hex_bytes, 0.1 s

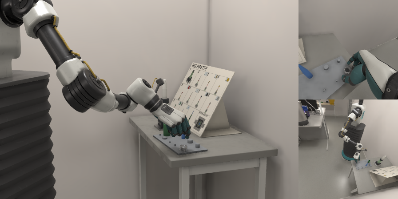R 108 405 1361, 26 91 31, 82 -3 -57, 26, tips 15 19 124, 15 75 126, 6 44 74, -10 41 66, -21 39 60. Base. Camera 468, 0 20 98, 100 1 0

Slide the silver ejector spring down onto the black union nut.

7E8829804800800800BBC800800800800800800800800800800800800800800800800800800
